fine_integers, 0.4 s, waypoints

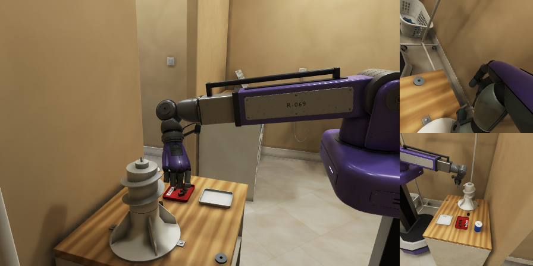R 529 127 209, 0 0 -100, -54 84 0, 24, tips 16 18 106, 17 78 105, 6 36 87, -9 31 78, -18 32 70. Camera 304 723 584, 27 -91 -30, -96 -29 2
52924,12701,20939,-8856,30088,2,2437,1616,1777,10644,1654,7812,10527,628,3616,8655,-905,3113,7830,-1830,3233,7030

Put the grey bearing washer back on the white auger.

42423,13411,7838,-12218,28931,-18,2482,1654,1771,10665,1605,7869,10478,627,3623,8714,-934,3094,7831,-1799,3195,7122
